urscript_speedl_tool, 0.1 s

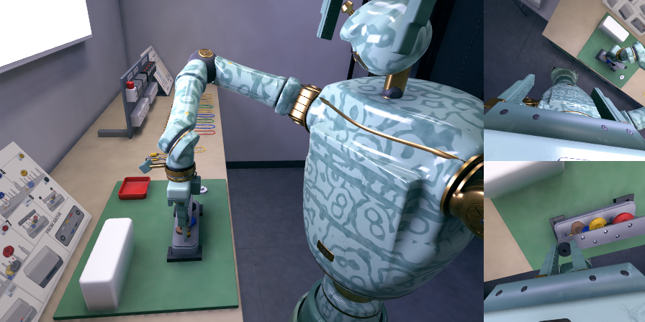R -129 494 600, -1 100 0, -4 0 100, 23. L 141 36 384, -15 98 -8, -44 0 90, 110. Base. Camera 631, 2 48 88, 100 -4 0

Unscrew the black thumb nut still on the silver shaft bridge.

speedl(in_tool([-0.004, 0.005, -0.001, 0.01, 0.01, -1.73]), a=5) # right
rq_move(173) # right
speedl(in_tool([0.000, 0.000, 0.000, 0.00, 0.00, 0.00]), a=5) # left
rq_move(0) # left
set_base([0.000, 0.000, 0.00])
